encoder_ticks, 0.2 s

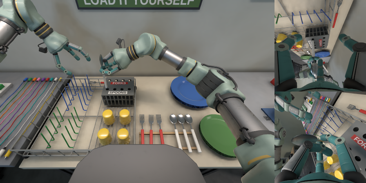R joints 78 12 -67 78 -91 62 -52, 559 164 1002, 0 88 -47, 0 -47 -88, 13, tips 0 24 108, 9 4 144, -9 3 144. L joints 90 44 -65 68 -120 121 12, 597 288 1008, 8 -43 -90, 90 41 -11, 109, tips 0 63 147, 54 -31 147, -54 -31 147. Torso joints 280. Base. Head 0 46. Camera 108 2 1317, 69 0 -72, 0 -100 0
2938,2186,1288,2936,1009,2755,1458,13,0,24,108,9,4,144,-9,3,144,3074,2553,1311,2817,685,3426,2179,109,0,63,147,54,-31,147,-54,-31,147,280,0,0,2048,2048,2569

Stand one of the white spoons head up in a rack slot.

2933,2187,1287,2935,1010,2753,1453,0,0,24,108,3,3,142,-3,2,142,3074,2553,1311,2817,685,3426,2179,110,0,63,147,54,-31,147,-54,-31,147,280,0,0,2048,2048,2569
